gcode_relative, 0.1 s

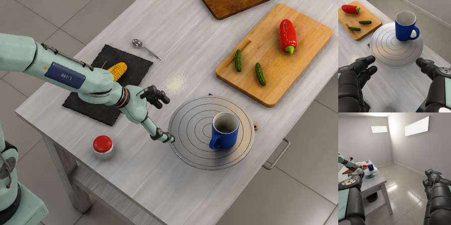R 467 -71 1231, 49 86 -12, 84 -51 -21, 152, tips 0 -92 177, 15 90 178, -15 90 178. L 319 645 1059, 40 47 -78, 77 -64 1, 105, tips 0 68 177, 15 -60 178, -15 -60 178. Camera 917 -7 2462, -36 41 -84, 78 62 -3

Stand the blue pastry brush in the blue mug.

T2 G91 G1 X-2.0 Y3.7 Z-0.6 A0.2 B0.1 C-0.8 S88.3
T2 M100 (thumb) 0.0 -2.5 -0.4
T2 M100 (index) 0.0 3.2 0.0
T2 M100 (middle) 0.0 3.6 0.0
